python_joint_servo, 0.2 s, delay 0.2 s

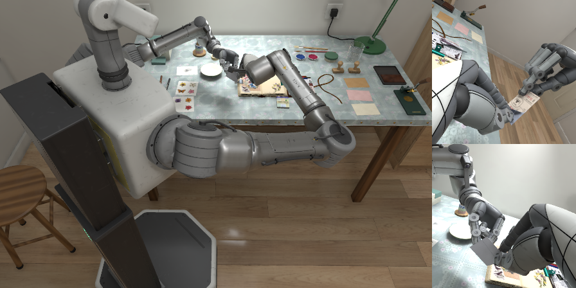R joints 62 39 -54 105 -129 47 -133, 592 85 929, 8 44 -89, 78 53 33, 0, tips 18 47 134, 20 59 135, 7 48 68, -11 46 60. L joints 39 44 -23 87 120 -76 17, 596 145 904, -67 -67 -33, -73 67 11, 0, tips 18 -47 133, 18 -57 135, 7 -49 68, -11 -46 60. Torso joints 646. Camera -190 -584 1666, 46 48 -75, 71 -70 0
right.servo_j([1.082, 0.686, -0.934, 1.838, -2.244, 0.829, -2.314])
right.gripper.move(0.000)
right.move_thumb(0.018, 0.047, 0.134)
right.move_index(0.020, 0.059, 0.135)
right.move_middle(0.007, 0.048, 0.068)
right.move_ring(-0.011, 0.046, 0.060)
left.servo_j([0.682, 0.765, -0.402, 1.527, 2.090, -1.334, 0.301])
left.gripper.move(0.000)
left.move_thumb(0.018, -0.047, 0.133)
left.move_index(0.018, -0.057, 0.135)
left.move_middle(0.007, -0.049, 0.068)
left.move_ring(-0.011, -0.046, 0.060)
torso.move(0.646)

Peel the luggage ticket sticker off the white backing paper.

right.servo_j([1.083, 0.691, -0.933, 1.839, -2.239, 0.828, -2.318])
right.move_thumb(0.019, 0.054, 0.132)
right.move_index(0.019, 0.048, 0.131)
left.servo_j([0.680, 0.769, -0.396, 1.511, 2.095, -1.348, 0.287])
left.move_thumb(0.021, -0.079, 0.115)
left.move_index(0.026, -0.019, 0.110)
left.move_middle(0.007, -0.048, 0.068)
left.move_ring(-0.011, -0.046, 0.061)
